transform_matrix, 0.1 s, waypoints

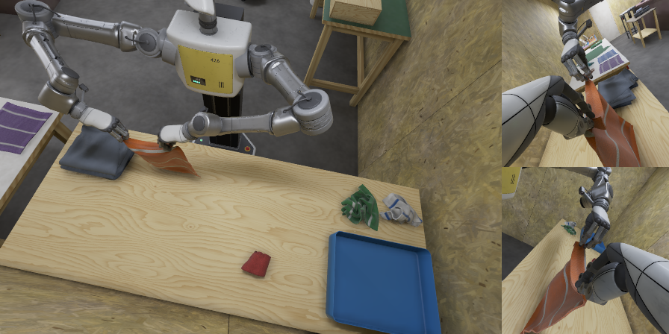R 451 -263 328, 0 26 -96, 20 95 26, 0, tips 19 49 132, 26 55 136, 7 60 135, -12 51 132. L 451 -76 328, 0 -26 -96, -21 94 -26, 0, tips 18 -46 133, 26 -58 135, 5 -57 136, -11 -52 131. Base. Camera 874 257 1150, -43 0 -90, -17 98 8
right matrix: -0.979 0.202 -0.004 0.451 0.193 0.945 0.262 -0.263 0.057 0.256 -0.965 0.328; gripper: 0.000; thumb: 0.019 0.049 0.132; index: 0.026 0.055 0.136; middle: 0.007 0.060 0.135; ring: -0.012 0.051 0.132
left matrix: -0.977 -0.213 0.002 0.451 -0.206 0.942 -0.264 -0.076 0.054 -0.258 -0.965 0.328; gripper: 0.000; thumb: 0.018 -0.046 0.133; index: 0.026 -0.058 0.135; middle: 0.005 -0.057 0.136; ring: -0.011 -0.052 0.131
base: 0.000 0.000 0.000

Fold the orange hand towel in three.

right matrix: -0.980 0.201 0.000 0.489 0.194 0.946 0.260 -0.262 0.052 0.254 -0.966 0.300; thumb: 0.023 0.086 0.108; index: 0.019 0.030 0.122; middle: 0.006 0.046 0.128; ring: -0.012 0.052 0.132
left matrix: -0.976 -0.218 0.003 0.490 -0.211 0.940 -0.266 -0.076 0.055 -0.261 -0.964 0.300; thumb: 0.024 -0.085 0.109; index: 0.020 -0.035 0.124; middle: 0.005 -0.043 0.128; ring: -0.011 -0.053 0.131
